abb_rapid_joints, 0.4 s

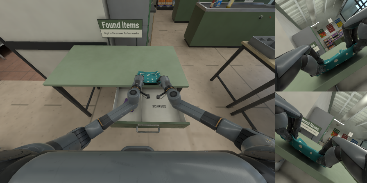R joints 16 52 -51 94 -56 -30 119, 619 -167 899, 63 18 -76, 76 5 65, 0, tips 16 35 124, 24 50 125, 6 52 126, -13 48 121. L joints 19 16 -50 83 -56 -37 93, 624 -37 905, 63 -20 -75, -75 7 -66, 0, tips 16 -35 124, 24 -50 125, 6 -49 125, -13 -48 121. Torso joints 709. Base. Head 0 54. Camera 123 0 1454, 58 0 -81, 0 -100 0
T_ROB_R: MoveAbsJ [15.8,51.5,-50.5,94.4,-56.4,-29.7,119.4], vmax, fine, tool0;
T_ROB_R: g_MoveTo 0.0;
T_ROB_R: Set_thumb [16.3,35.3,124.3];
T_ROB_R: Set_index [23.7,50.1,124.8];
T_ROB_R: Set_middle [5.6,51.5,126.5];
T_ROB_R: Set_ring [-12.6,47.8,121.0];
T_ROB_L: MoveAbsJ [18.6,15.6,-49.7,82.9,-55.9,-37.4,92.6], vmax, fine, tool0;
T_ROB_L: g_MoveTo 0.0;
T_ROB_L: Set_thumb [16.4,-35.3,124.1];
T_ROB_L: Set_index [23.7,-49.8,124.7];
T_ROB_L: Set_middle [5.6,-48.8,125.5];
T_ROB_L: Set_ring [-12.6,-47.7,121.3];
Set_torso [708.8];
Set_base [0.0,0.0,0.0];
Set_head [0.1,54.3];

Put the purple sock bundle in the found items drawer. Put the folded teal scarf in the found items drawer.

T_ROB_R: MoveAbsJ [18.7,54.9,-52.6,98.5,-45.3,-30.9,112.1], vmax, fine, tool0;
T_ROB_R: Set_thumb [22.5,76.5,102.5];
T_ROB_R: Set_index [21.8,26.1,112.0];
T_ROB_R: Set_middle [5.6,35.8,117.8];
T_ROB_R: Set_ring [-13.1,47.6,121.0];
T_ROB_L: MoveAbsJ [20.7,16.9,-50.4,87.0,-45.2,-40.7,84.5], vmax, fine, tool0;
T_ROB_L: Set_thumb [22.6,-74.6,103.4];
T_ROB_L: Set_index [21.7,-25.8,111.7];
T_ROB_L: Set_middle [5.6,-36.2,117.8];
T_ROB_L: Set_ring [-13.1,-47.6,121.3];
Set_head [0.2,54.3];
